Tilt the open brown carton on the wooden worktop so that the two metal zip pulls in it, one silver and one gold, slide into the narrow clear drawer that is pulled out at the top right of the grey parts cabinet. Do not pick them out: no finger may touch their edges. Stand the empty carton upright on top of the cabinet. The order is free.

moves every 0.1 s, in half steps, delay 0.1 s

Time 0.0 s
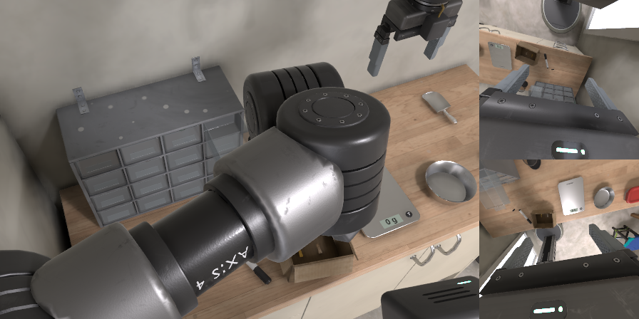C554 R573638405500600500593500538110e581581342 L510626316500600500407500462110e467565263

hold
L506516511498494498500
L514542531495484495500
L523572549490472490500
L531590561488466488500
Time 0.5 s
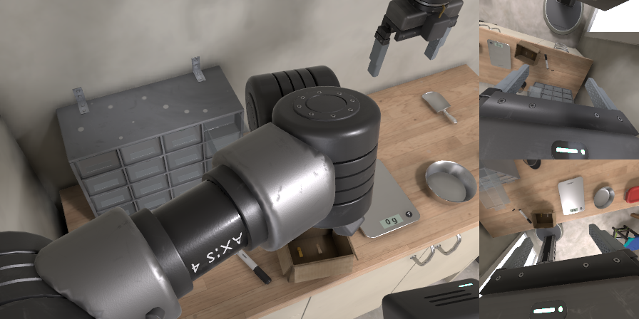C554 R573638404500600500593500538110e581581342 L512631319502600498410501456110e466567268

L535600564487462485500
L536602560488462486500
L537604554489462484500
L538606548491462484500
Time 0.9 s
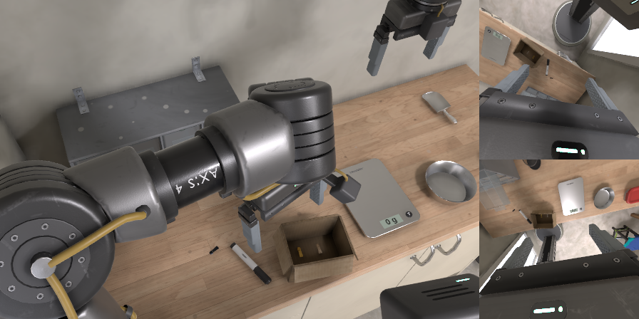C554 R573639405500600500593500538110e581581342 L518650331512599491424504435110e461579290

L540606544491462482500
L540608544491462482500
L540608544491462482500
L541610542493460482460
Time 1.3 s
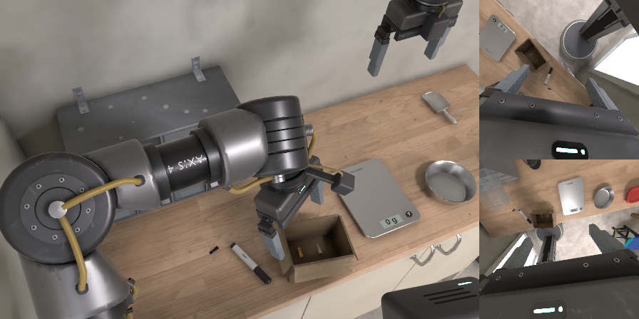C554 R573638405500600500593500538110e581581342 L526671339526596489443506418110e456596307

L540610538493460482460
L540612534493460482460
L539610532493462484460
L541610532495462485500
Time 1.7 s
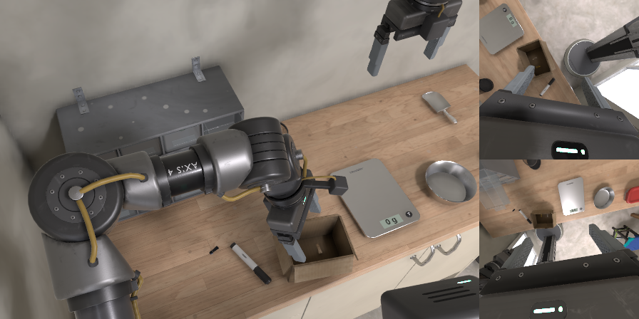C554 R573638405500600500593500538110e581581342 L534692347539592492467506406085e453616319

L541612530495462485500
L541614528495460483500
L538612526495462483500
L536610523497462485500
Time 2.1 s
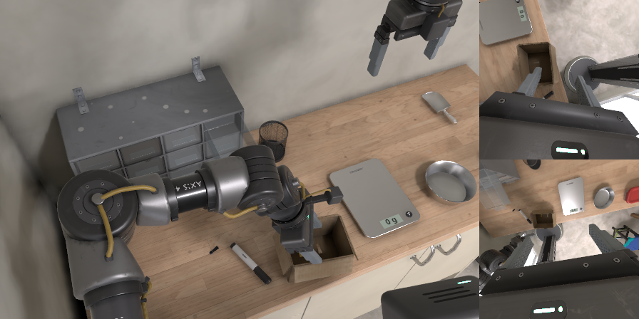C554 R573638405500600500593500538110e581581342 L542714353549587499493503400066e453637327

L535604519496466487500
L532592516498470489500
L520566510499480494500
L509532506
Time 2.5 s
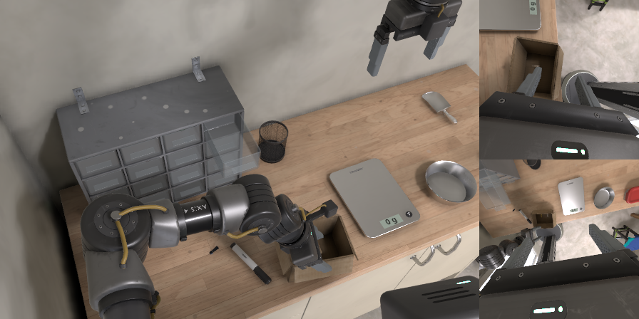C554 R573638405500600500593500538110e581581342 L549733356555583508514500401066e454657329

L502508500
hold
hold
hold
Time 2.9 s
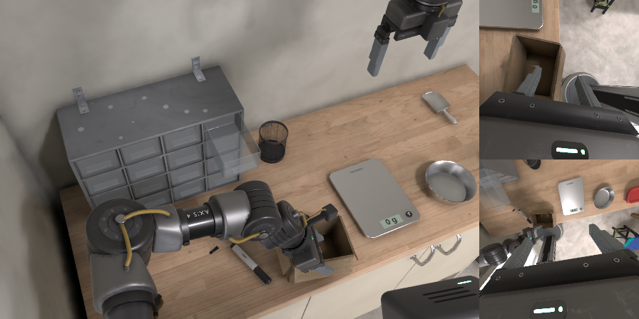C554 R573638405500600500593500538110e581581342 L550735356556583510516500401066e455661329

L500504502
L506526501500498498500
L512550500500494498489e510534500
L515564499
L512562500500496498485
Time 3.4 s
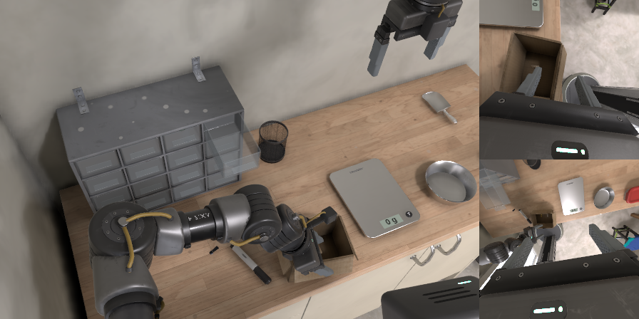C554 R573638405500600500593500538110e581581342 L550740356556582510518500402063e456664329

L512558500
L510550502
L506530501
hold
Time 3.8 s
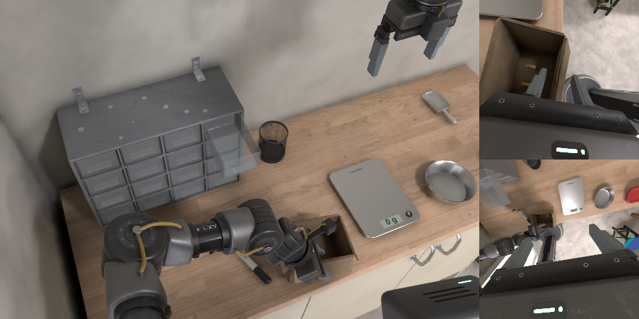C554 R573638405500600500593500538110e581580342 L553751357557582511520500402048e459673329

hold
L500498500500500500460
L500498500500500500460
L500500500500500500460
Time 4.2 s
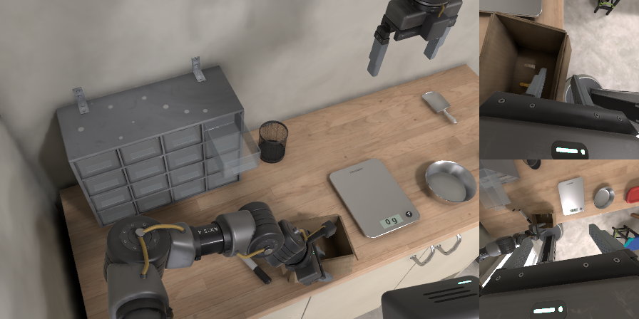C554 R573638405500600500593500538110e581580342 L553752357557582511520500402044e459674329

L500500500500500500463
hold
hold
hold
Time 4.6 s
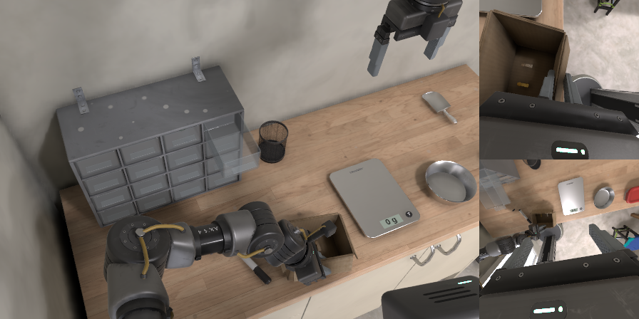C554 R573638405500600500593500538110e581580342 L553752357557582511520500402019e459674329

hold
L500468500
L500434502500500502500
L502404509496496501500
L503398515492492500500
L505400519490488498500
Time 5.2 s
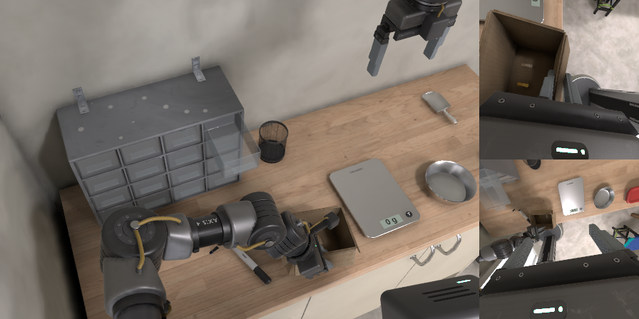C554 R573638405500600500593500538110e581580342 L553742358556582511521499402019e458666330

L505414519492488499500
L504446511494492499500
L501478504
hold
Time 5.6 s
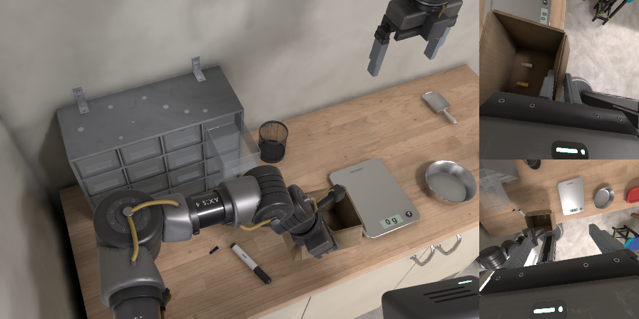C554 R573638405500600500593500538110e581580342 L554726361556582511528494404019e459656331

hold
L500482512492490499500
L501464525484478497500
L502450533478470496500
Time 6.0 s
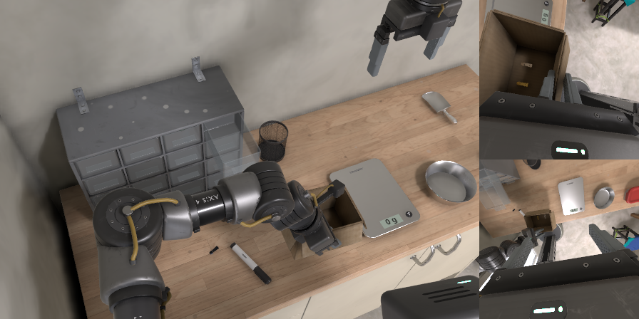C554 R573638405500600500593500538110e581580342 L554724362556582510531490406019e459655331

L502448533476468496500
L500446535474466495500
L500444535474466495500
L498444534474466495500
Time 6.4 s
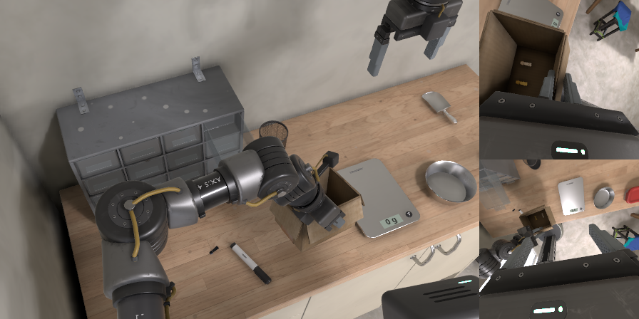C554 R573638405500600500593500538110e581580342 L554714369556582509550474418019e461651331

L498444532474466495500
L498446532474466495500
L496444532474466495500
L496444532477466494500
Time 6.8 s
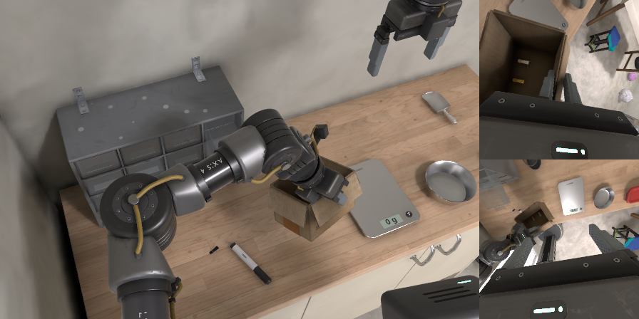C554 R573638405500600500593500538110e581580342 L553703375557582507566459437019e465646331

L494444531477466494500
L492444533475466491500
L489442535475466491500
L489442537475466491500
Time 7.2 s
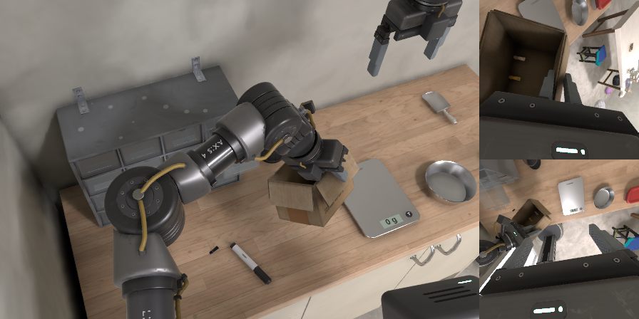C554 R573638405500600500593500538110e581580342 L552692381560580507575447461019e468641331

L489440537478466490500
L485442536478466490500
L481442537478464488500
L479446537478466488500
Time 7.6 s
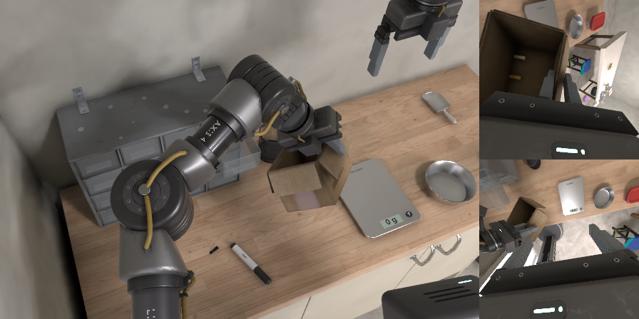C554 R573638405500600500593500538110e581580342 L550681389563577509577438488019e471636331

L476448538478466486500
L474452538478466486500
L472456540479466484500
L470458539479466482500
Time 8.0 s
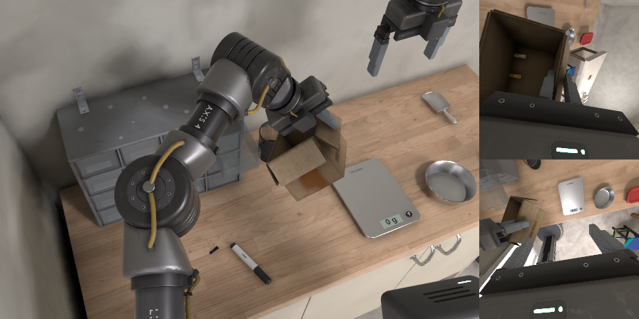C554 R573638405500600500593500538110e581580342 L545671396568572513570431516019e473632330

L466458538479468480500
L464462540481468480500e489492496
L460466539482468478500
L454470540482468478500
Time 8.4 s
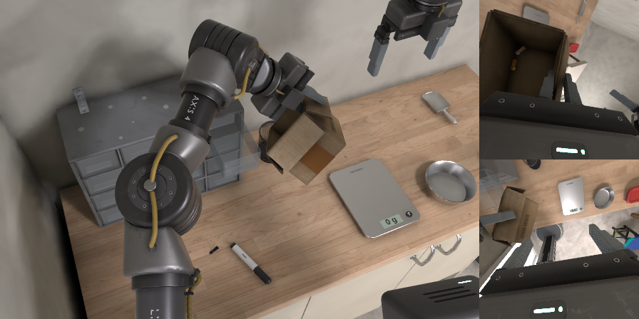C554 R573638405500600500593500538110e581580342 L539663404574565519555426539019e474630330

L446474539482468474500
L440480536482472474500
L432486534483472470500
L429490529484476468500
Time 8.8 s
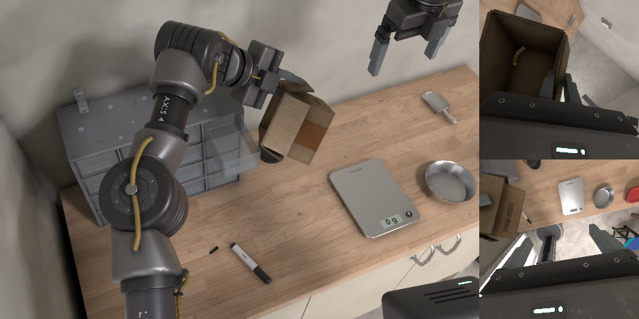C554 R573638405500600500593500538110e581581342 L528659411579555527533425557019e469632329

L424498526484478466500
L425504520486482465500
L428508517489484461500
L432510514491484462500
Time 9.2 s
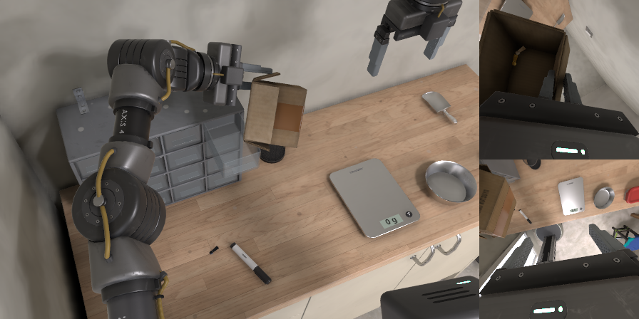C554 R573638405500600500593500538110e581581342 L514659416585539534507427568019e459638329

L439512511491486460500
L448512508493488462500
L456512506495490460500
L461510503499490463500
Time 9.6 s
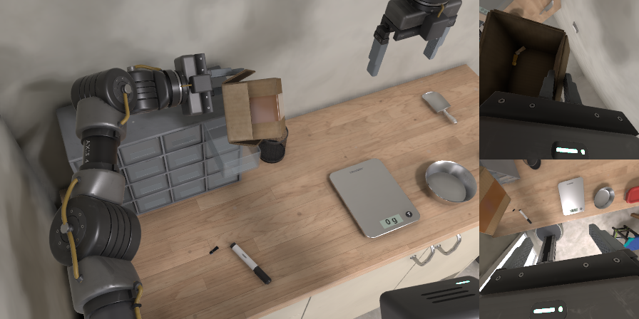C554 R573638405500600500593500538110e581581342 L502661418590518540482432571019e448652327

L461510501499490463500
L460504498500490465500
L460504495502490466500
L463506493505488464500
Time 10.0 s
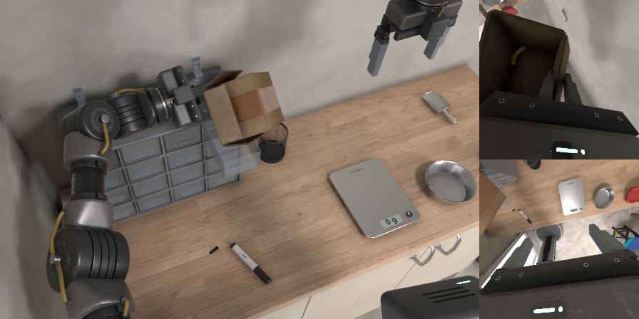C554 R573638405500600500593500538110e581581342 L495662418589498546462439570019e442668324

L465508491507488465500
L467508490506488467500
L470508488507488473500
L479508492505492483500
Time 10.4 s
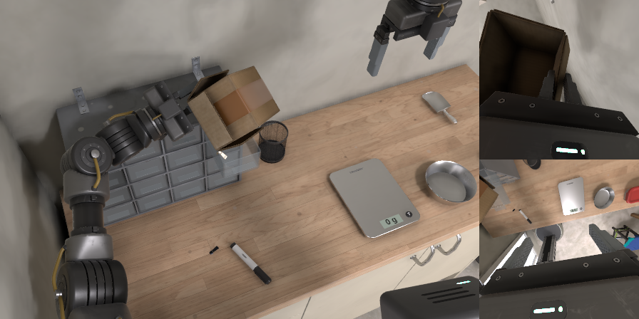C554 R573638405500600500593500538110e581581342 L488664417582477553444447564019e440686318

hold
hold
hold
hold
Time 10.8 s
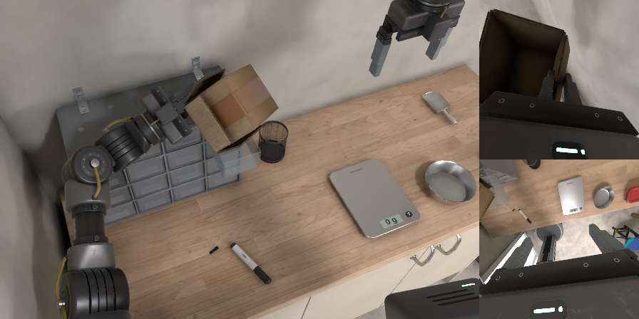C554 R574638404500600500593500538110e581581342 L487663415580473553442446561019e440690316

L516498503507502503500
L538486503519504516500
L558472505530508524500
R502500502 L564472508529508528500
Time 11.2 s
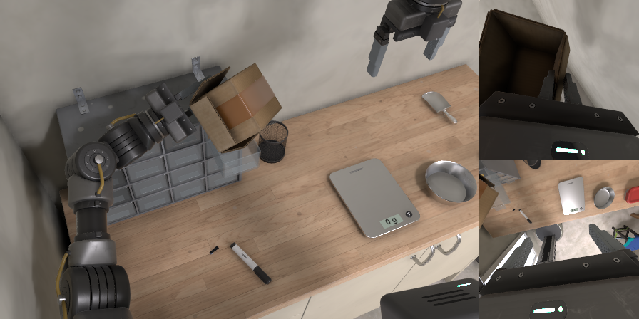C554 R572638404500600500593500538110e581581342 L491662416582474550446439557019e441689317

L560476503529508530500
L549480497529506530500
L536482491531506530500
L529484487531508530500
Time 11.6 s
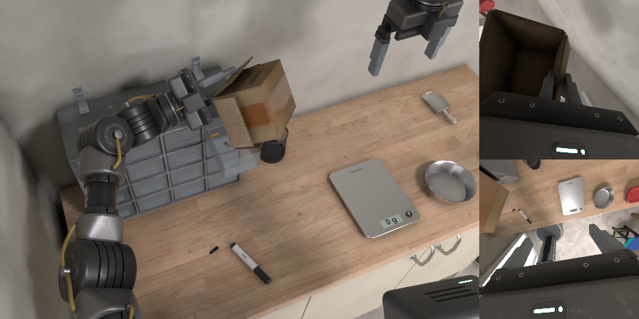C554 R573638405500600500593500538110e581581342 L502657416589482541462419545019e443677322

L521486488531510530500
L519488487529510530500
L517490487529508530500
L513490484529508532500
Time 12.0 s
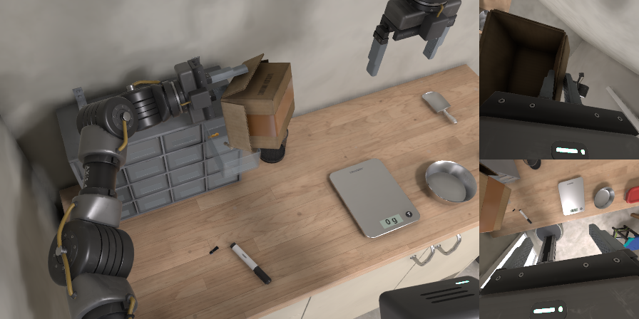C554 R573638405500600500593500538110e581581342 L506655414594492533482406529019e444666325

L507490483531510530500
L501492484531510530500
L497496485529510530500
L492496486529510530500
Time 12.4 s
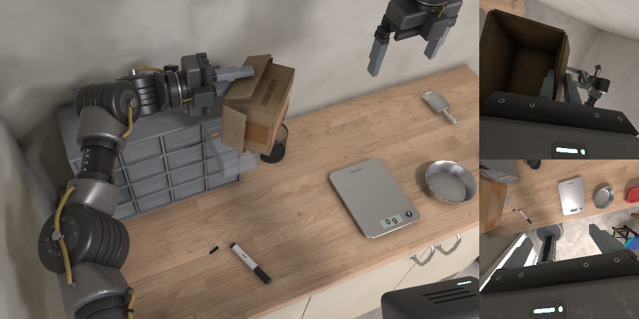C554 R573638405500600500593500538110e581581342 L507653411596506527503400509019e443655325

L490496486529512530500
L488496486529512530500
L486498487529512530500
L482500488529512530500
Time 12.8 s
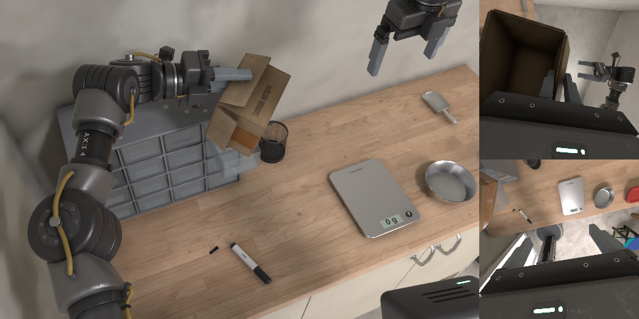C554 R573638405500600500593500538110e581581342 L505653409595520522523403489019e443645324

L478500490529514530500
L476502489529514530500
L473504493529514528500
L471506494529514528500
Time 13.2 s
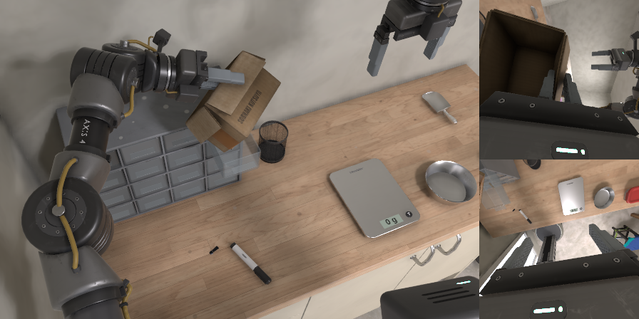C554 R573638405500600500593500538110e581581342 L501653407592535519539414468019e444636323

L466508498527514530500
L464508497527516530500
L461510501527516530500
L459512502527518530500
